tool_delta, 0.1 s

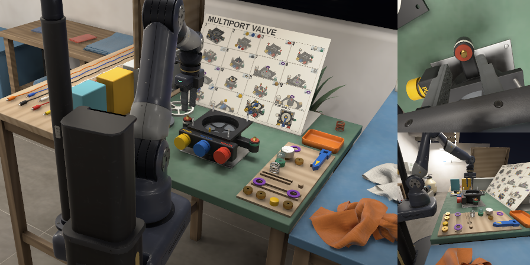R -4 744 1558, 0 100 0, 55 1 84, 37. Base. Camera 870, 2 48 88, 100 -4 0

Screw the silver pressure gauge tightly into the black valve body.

R493501486500500497523 B500500500
